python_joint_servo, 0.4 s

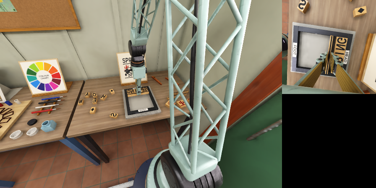R joints 10 19 128 -1 33 97, 569 -99 68, 0 -1 -100, 96 -28 0, 11. Torso joints 9. Base. Head -29 43. Camera 52 169 584, 64 -36 -68, -49 -87 0
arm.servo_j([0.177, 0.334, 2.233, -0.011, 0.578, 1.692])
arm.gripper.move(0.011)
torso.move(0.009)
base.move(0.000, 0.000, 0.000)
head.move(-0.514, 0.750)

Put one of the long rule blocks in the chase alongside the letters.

arm.servo_j([0.183, 0.349, 2.242, 0.000, 0.552, 1.680])
arm.gripper.move(0.000)
head.move(-0.512, 0.751)
